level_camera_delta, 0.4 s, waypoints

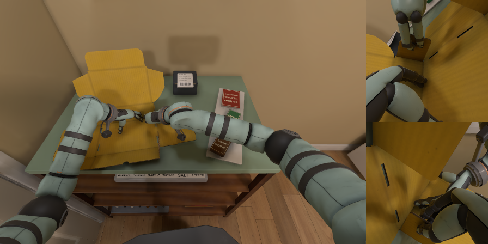R -109 484 439, -8 68 73, -100 0 -10, 0, tips 11 33 104, 19 43 105, 3 44 104. L -213 524 427, -7 99 13, -76 3 -65, 81, tips 12 10 103, 18 -89 104, 6 -88 106. Base. Camera 537, 1 76 65, 100 -1 0

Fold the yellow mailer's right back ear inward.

R502519488501500500500t506520491i498489495m500494497 L498510502498499501500t504495502i500501501m495497500 B500500500
